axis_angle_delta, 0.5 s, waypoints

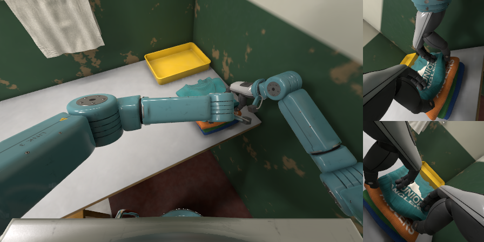R 548 -206 96, 5 2 -100, 86 51 6, 37, tips 15 21 124, 21 73 125, 4 73 125. L 492 -112 96, 5 3 -100, -100 6 -5, 37, tips 15 -21 124, 21 -73 125, 4 -73 125. Base. Head 0 56. Camera 131 0 594, 56 0 -83, 0 -100 0

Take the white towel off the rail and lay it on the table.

right position: -7.0 -3.5 0.6; rotation: -0.37 0.93 -0.01 3.0; gripper: 3.7; thumb: 0.0 -0.1 0.0; middle: 0.0 0.1 0.1
left position: -7.2 -3.3 0.6; rotation: -0.39 0.92 0.00 3.4; gripper: 3.7; thumb: 0.0 0.0 0.0; index: 0.0 0.0 0.0; middle: 0.0 0.0 0.0
base: 0.0 0.0 0.0
head: 0.0 -0.1
